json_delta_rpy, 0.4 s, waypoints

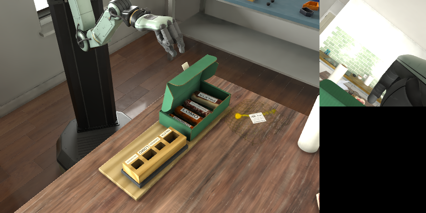R 546 318 261, 52 40 -76, 60 46 65, 9, tips 19 35 149, 21 73 151, 8 54 82, -14 51 73. Base. Camera 1450 14 843, -72 19 -67, 26 97 0

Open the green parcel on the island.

{"arm": {"position": {"x": 43.9, "y": 26.0, "z": 5.4}, "rotation": {"roll": -9.4, "pitch": 12.2, "yaw": 4.7}, "thumb": {"thumb_x": 0.0, "thumb_y": 1.0, "thumb_z": 0.0}, "index": {"index_x": 0.0, "index_y": 3.0, "index_z": -1.0}, "middle": {"middle_x": 0.0, "middle_y": -1.0, "middle_z": 6.0}, "ring": {"ring_x": 0.0, "ring_y": -2.5, "ring_z": 6.6}}}
